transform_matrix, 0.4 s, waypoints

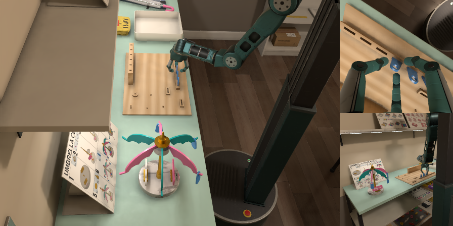R 470 -232 57, 4 -18 -98, -26 95 -18, 42, tips 0 -29 153, 25 14 152, -25 14 152. Base. Camera 316 1183 1183, 8 -69 -72, -98 -19 7
matrix: -0.964 -0.262 0.038 0.470 -0.265 0.948 -0.178 -0.232 0.011 -0.182 -0.983 0.057; gripper: 0.042; thumb: 0.000 -0.029 0.153; index: 0.025 0.014 0.152; middle: -0.025 0.014 0.152
base: 0.000 0.000 0.000

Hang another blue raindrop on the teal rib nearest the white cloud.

matrix: -0.964 -0.261 0.041 0.470 -0.264 0.948 -0.179 -0.231 0.008 -0.183 -0.983 0.041; gripper: 0.041; index: 0.026 0.015 0.152; middle: -0.025 0.015 0.152
